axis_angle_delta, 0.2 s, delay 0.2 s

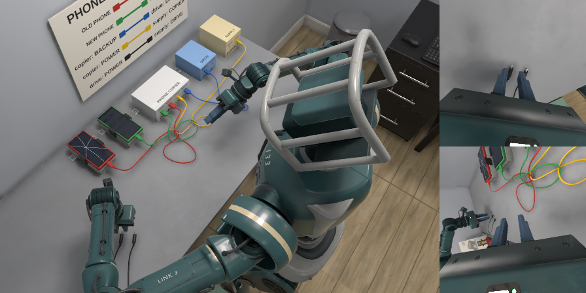R 389 -83 163, 33 67 -66, 0 -70 -71, 24. L 401 337 56, -1 0 -100, -79 -61 1, 23. Base. Camera -4 475 1122, 27 -44 -85, -80 -60 5

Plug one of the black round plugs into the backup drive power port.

right position: 0.0 0.0 0.0; rotation: -0.84 0.54 0.09 0.1
left position: 0.1 0.2 -3.1; rotation: 0.00 0.05 -1.00 0.8
base: 0.0 0.0 0.0
